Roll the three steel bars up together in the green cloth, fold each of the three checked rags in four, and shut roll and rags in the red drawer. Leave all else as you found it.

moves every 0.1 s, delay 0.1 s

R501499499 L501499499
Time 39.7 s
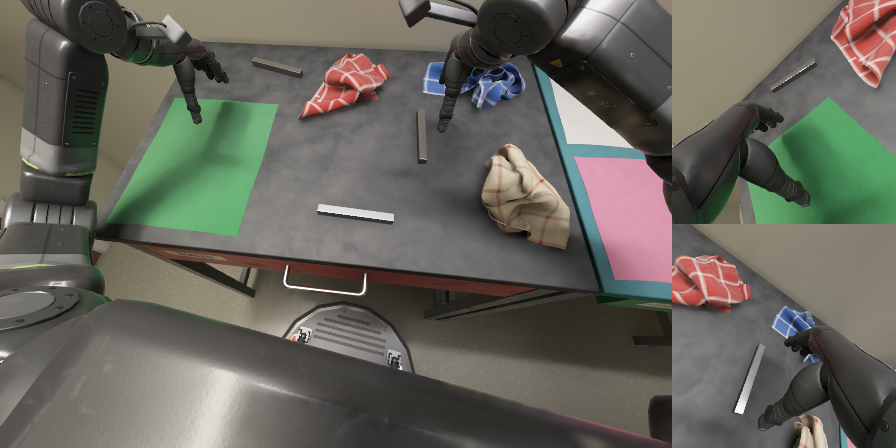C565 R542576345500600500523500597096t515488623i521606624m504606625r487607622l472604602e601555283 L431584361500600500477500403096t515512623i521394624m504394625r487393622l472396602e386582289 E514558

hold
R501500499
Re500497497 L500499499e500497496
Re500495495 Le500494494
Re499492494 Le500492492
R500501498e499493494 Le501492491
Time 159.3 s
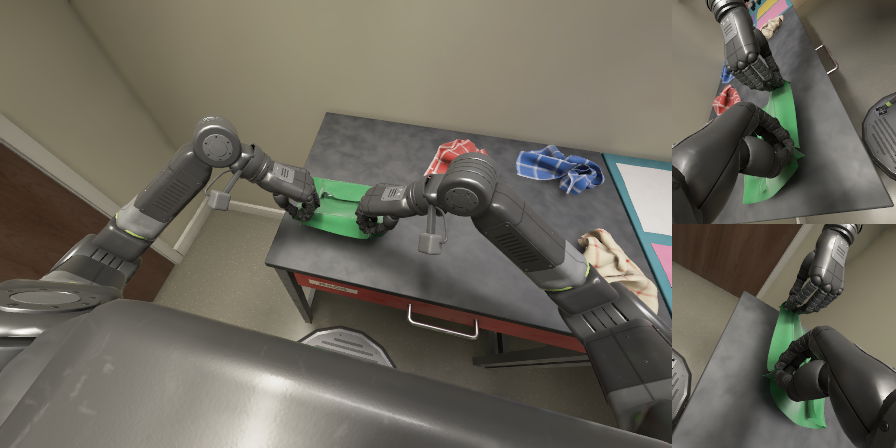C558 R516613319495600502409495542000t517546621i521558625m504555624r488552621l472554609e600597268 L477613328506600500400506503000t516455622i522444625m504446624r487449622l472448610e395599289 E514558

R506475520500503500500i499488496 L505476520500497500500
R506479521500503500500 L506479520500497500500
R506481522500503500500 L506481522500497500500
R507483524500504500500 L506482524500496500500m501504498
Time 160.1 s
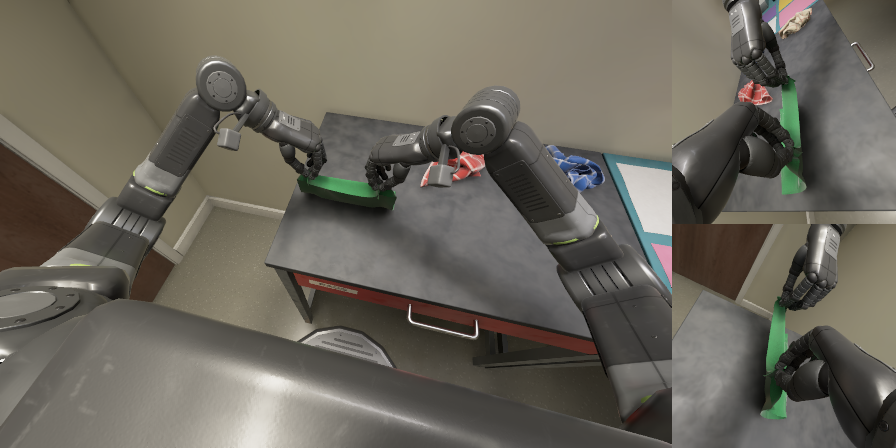C558 R521599337495600503414495550000t516546622i520558625m504555624r488552621l472554609e597588279 L481599346506600499400505494000t516455622i522444625m504446625r487449622l472448610e405593304 E514558

R508491529500504500500 L508490529501496500500
R508493529500504500500 L507493528500496500500
R508497529501504500500 L507497528501496500500
R508500528501505500500 L507500529501495500500
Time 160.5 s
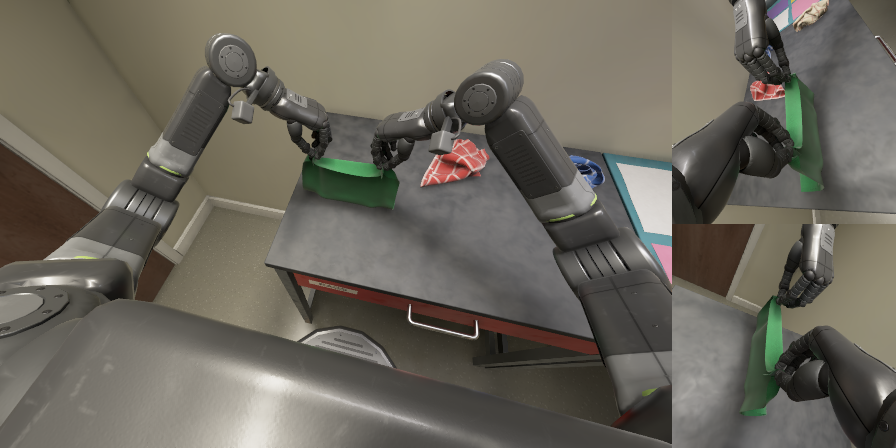C559 R524596348496600502416495554000t516546622i520558625m504555624r488552621l472554609e594583284 L484596357505600500401505489000t516455622i522444625m504446625r487449622l472448610e411589310 E514558

R508504529501505500500 L507503530501495500500
R508506529501505500500 L508506530500495500500
R508509529500505500500 L507509529501495500500
R508511528501506500500 L507511528501494500500
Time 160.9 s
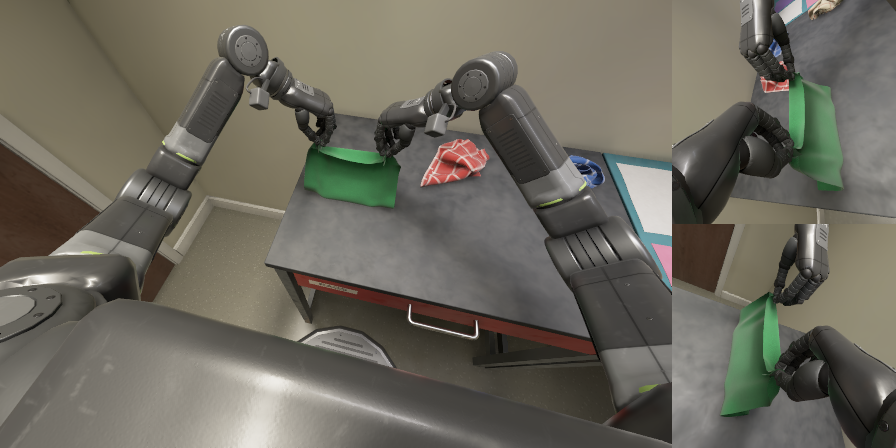C559 R526598359496600503420495559000t516546622i520558626m504555624r488552621l472554609e591581287 L487598369505600500402505483000t516455622i522444625m504446625r487449622l472448610e417587315 E514558

R508513527501506499500 L507512527501494500500
R508514525501506499500 L507513525500494500500
R507514524500505500500 L506514524501495500500
R506516522501505500500 L506516523501495500500
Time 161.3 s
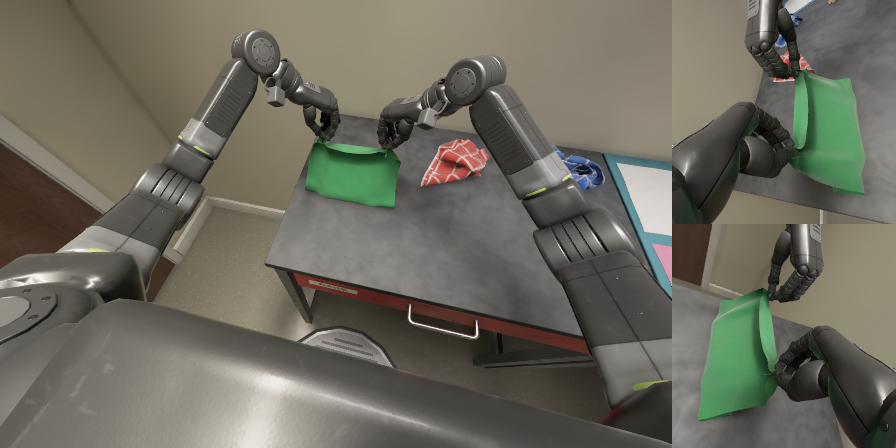C559 R529603370496600503424495565000t516546622i520558625m504554624r488552621l472554609e587580290 L489603379505600500403505475000t516455622i522444625m504446625r487449622l472448610e422586317 E514558

R506519520501505500500 L505518521501495500500
R506522519501505500500 L505521520501495500500
R505523518500505500500 L504522518501495500500
R504522515500504500500 L504522515501496500500
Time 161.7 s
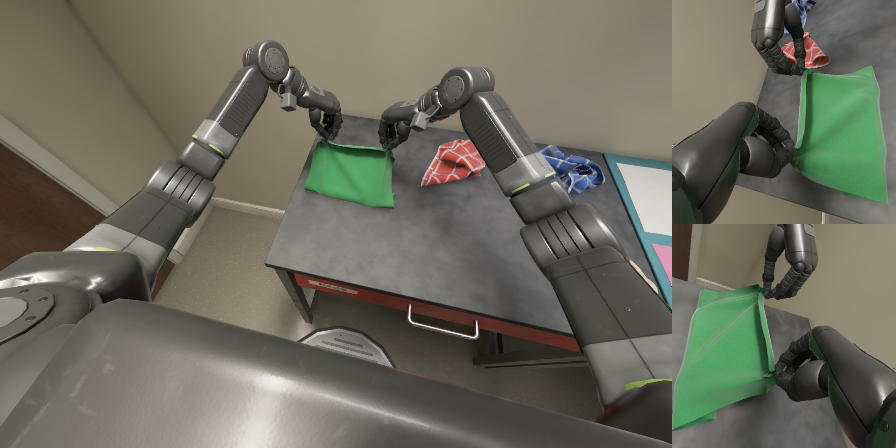C559 R531611378496600503429495570000t516546622i520558625m504553623r488552621l472554609e582580292 L491611388505600501405505469000t516455622i522444625m504446625r487449622l472448610e427586319 E514558

R504520512501504500500 L503520512501496500500
R503516508501503500500 L503516508
R502510505 L502510505500498500500
hold
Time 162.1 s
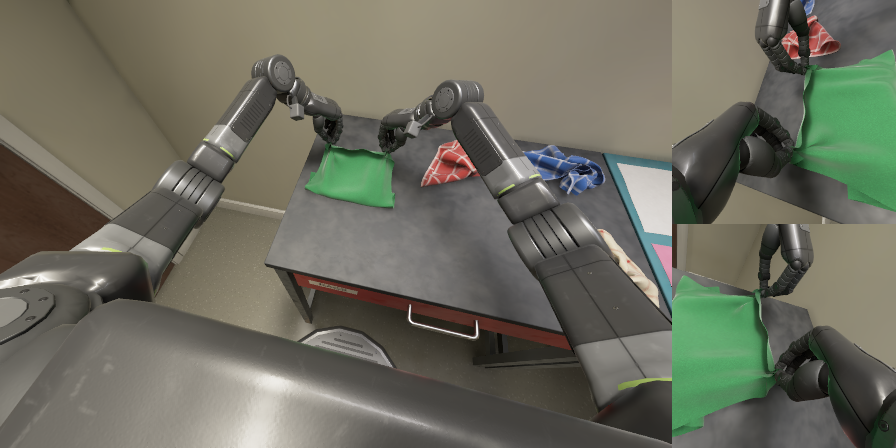C559 R532618383497600504432495573000t516546621i520558625m504552623r488552621l472554609e579582292 L492619392505600501406506465000t515454621i522444625m504449623r487449622l472448610e431587319 E514558

L500500500
R501498499
hold
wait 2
L501498498
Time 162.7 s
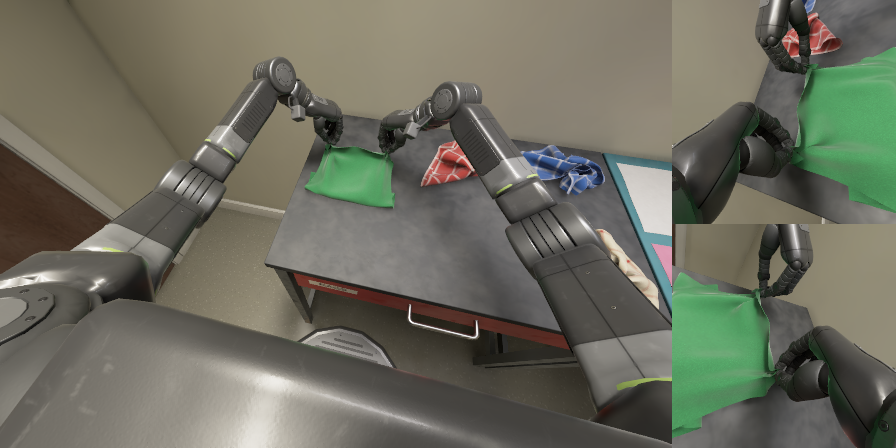C559 R532619383497600504432495573000t516546621i520558625m504552623r488552621l472554609e578582293 L492619393505600501407505465000t515454621i522444625m504449623r487449622l472448610e431587319 E514558

R500498498
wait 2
L500498499
hold
R501499499 L500499499
R501502501500501500500 L500502500
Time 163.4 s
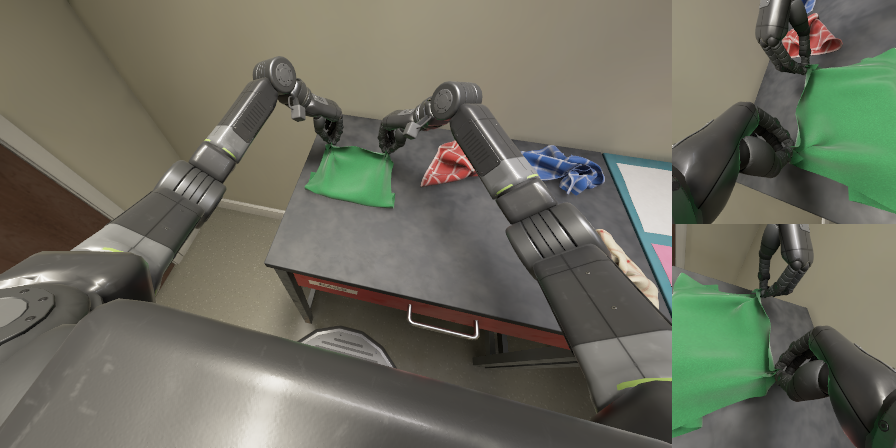C559 R532619383497600504432495573000t516546621i520558625m504552623r488552621l472554609e578582293 L492619393505600501407505465000t515454621i522444625m504449623r487449622l472448610e431587319 E514558

R502506502 L501506502500499500500
R502512504500502500500 L502511505500498500500
R503515505500502500500 L502515506
R504517506500502500500 L501517506500498501500
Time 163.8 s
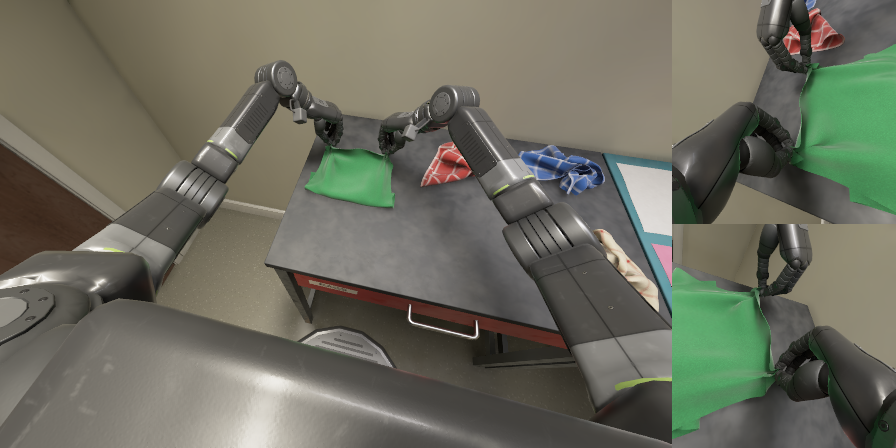C559 R533622384497600504433495574000t516546621i520558625m504552623r488552621l472554609e577582293 L492622394505600501407505463000t515454621i522444625m504449623r487449622l472448610e432587319 E514558

R503517506500502500500 L501518506r500501500
R503518505499501498500 L501518505500498502500
R503517504498501497500 L501517505499499503500
R502513503498500497500 L500513503499500504500
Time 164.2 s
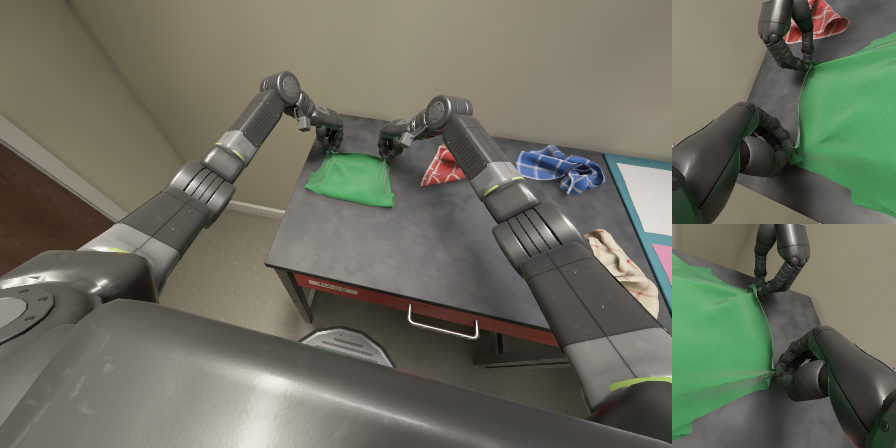C559 R534629387498600503435497576000t516546621i520558625m504552623r488552621l472554609e573583294 L492629397504600501408504461000t515454621i522444625m504449623r487450622l472448610e435588319 E514558

R502509502498500498500 L500509502
R501504500 L501504500500500502500
R501501499
hold
